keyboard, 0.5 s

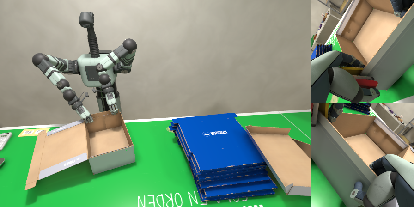R -398 674 887, 23 96 18, 61 0 -79, 0, tips 15 29 90, 16 43 91, 5 38 53, -8 36 47. L -277 638 947, 8 99 9, -38 -5 93, 40, tips 13 -13 105, 17 -65 105, 4 -66 105, -11 -59 102. Base. Camera 766, -1 53 85, 100 1 0

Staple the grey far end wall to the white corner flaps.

L> f12 x3
